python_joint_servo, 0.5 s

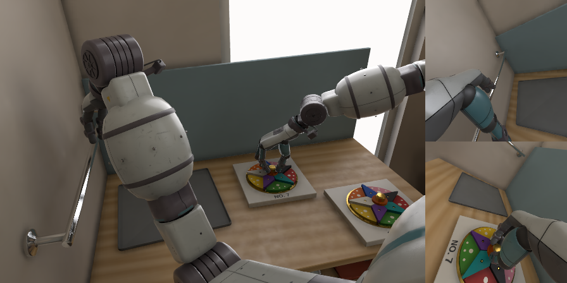R joints 79 79 -95 106 79 -30 1, 588 -430 72, 1 1 -100, 87 49 1, 18, tips 21 37 153, 33 73 154, 8 78 155. L joints 54 -10 -6 106 -10 -115 3, 723 71 360, 0 0 -100, -100 0 0, 119, tips 21 14 152, 30 -130 154, 6 -130 154. Torso joints 561. Base. Camera 104 377 723, 60 -63 -50, -74 -67 -5
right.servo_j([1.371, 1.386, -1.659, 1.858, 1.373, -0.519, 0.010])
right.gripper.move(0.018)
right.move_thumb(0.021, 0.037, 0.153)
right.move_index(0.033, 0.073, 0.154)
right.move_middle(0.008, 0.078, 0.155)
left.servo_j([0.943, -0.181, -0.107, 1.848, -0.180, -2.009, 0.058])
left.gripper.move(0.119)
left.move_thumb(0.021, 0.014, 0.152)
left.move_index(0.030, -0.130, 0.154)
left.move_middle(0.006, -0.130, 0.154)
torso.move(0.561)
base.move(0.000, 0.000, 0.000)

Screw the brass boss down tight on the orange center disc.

right.servo_j([1.277, 1.377, -1.577, 1.994, 0.706, -0.762, 1.028])
right.gripper.move(0.003)
right.move_thumb(0.023, 0.047, 0.151)
right.move_index(0.032, 0.069, 0.153)
right.move_middle(0.008, 0.071, 0.152)
left.servo_j([0.944, -0.181, -0.108, 1.850, -0.180, -2.010, 0.058])
left.move_thumb(0.021, 0.013, 0.152)
